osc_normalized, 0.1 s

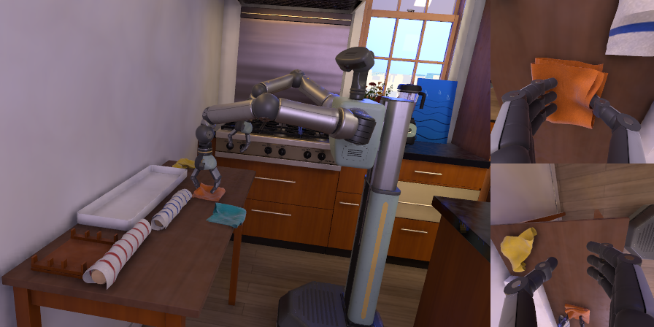R 588 -234 131, 25 5 -97, -97 2 -25, 46, tips 0 -33 145, 23 31 147, 0 31 147, -23 31 147. L 644 187 35, -8 0 -100, 100 -1 -8, 48, tips 0 33 145, 23 -32 147, 0 -32 147, -23 -32 147. Base. Camera 324 1575 545, 11 -96 -27, -99 -14 8

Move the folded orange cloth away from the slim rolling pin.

[0.000, 0.000, 0.000, 0.000, 0.000, 0.000, 0.27, 0.000, 0.000, 0.000, 0.000, 0.000, 0.000, 0.000, 0.000, 0.000, 0.000, 0.000, 0.000, 0.006, 0.002, 0.005, 0.000, 0.000, 0.000, 0.23, 0.000, 0.000, 0.000, 0.000, 0.000, 0.000, 0.000, 0.000, 0.000, 0.000, 0.000, 0.000, 0.000, 0.000, 0.000]
